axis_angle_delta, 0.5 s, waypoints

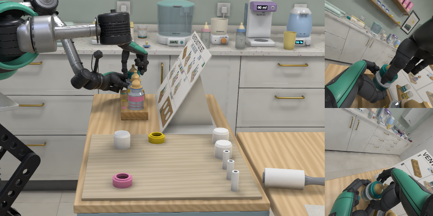R 561 -44 116, 0 -1 -100, 99 13 0, 57, tips 15 10 124, 23 82 125, 6 82 125, -10 41 66, -22 39 60. L 558 -41 66, 80 -48 -36, -51 -86 -1, 49, tips 15 -15 124, 24 -80 125, 6 -79 125, -10 -43 56, -22 -42 51. Base. Camera -542 -1703 642, 57 76 -32, 80 -59 2

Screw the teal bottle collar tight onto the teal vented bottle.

right position: 0.1 -0.1 0.0; rotation: 0.01 0.00 1.00 50.8; gripper: 5.7; thumb: 0.0 -0.1 0.0; index: 0.0 0.0 0.0; middle: 0.0 -0.1 0.0; ring: 0.0 0.0 0.0; little: 0.0 0.0 -0.1
left position: 0.0 0.0 0.0; gripper: 3.4; thumb: 0.2 -2.7 -0.6; index: -0.1 1.4 -0.2; middle: 0.0 1.3 -0.3; ring: 0.0 0.1 0.0; little: 0.0 0.0 0.0
base: 0.0 0.0 0.0
